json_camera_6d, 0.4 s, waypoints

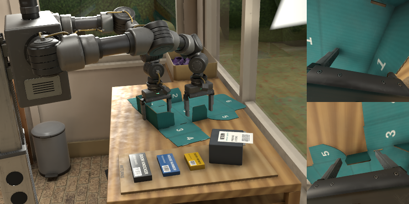R 193 36 1615, 6 93 37, -92 20 -35, 102. L 15 54 1693, 7 92 38, -92 21 -34, 109. Base. Camera 697, -6 -93 -37
{"right": {"position": [0.193, 0.036, 1.615], "rotation": [0.399, 0.318, -0.860, -0.915, 0.198, -0.351], "gripper": 0.102}, "left": {"position": [0.015, 0.054, 1.693], "rotation": [0.394, 0.323, -0.860, -0.916, 0.208, -0.342], "gripper": 0.109}, "base": [0.000, 0.000, 0.000]}

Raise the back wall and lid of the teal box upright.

{"right": {"position": [0.174, 0.029, 1.603], "rotation": [0.399, 0.319, -0.860, -0.915, 0.193, -0.353], "gripper": 0.089}, "left": {"position": [0.018, 0.068, 1.700], "rotation": [0.391, 0.325, -0.861, -0.920, 0.147, -0.362], "gripper": 0.110}, "base": [0.000, 0.000, 0.001]}
